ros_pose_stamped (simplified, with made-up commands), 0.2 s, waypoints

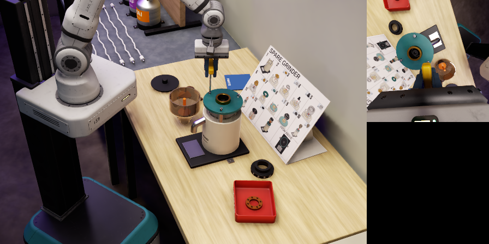R 428 267 300, 0 0 -100, -83 -56 0, 16. Base. Camera 1201 -1017 1343, -43 63 -64, 82 57 0
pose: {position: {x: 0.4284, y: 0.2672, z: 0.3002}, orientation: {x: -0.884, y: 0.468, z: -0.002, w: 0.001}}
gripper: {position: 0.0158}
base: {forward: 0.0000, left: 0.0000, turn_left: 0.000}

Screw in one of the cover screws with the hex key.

pose: {position: {x: 0.4285, y: 0.2672, z: 0.2980}, orientation: {x: -0.745, y: 0.668, z: 0.002, w: 0.002}}
gripper: {position: 0.0004}
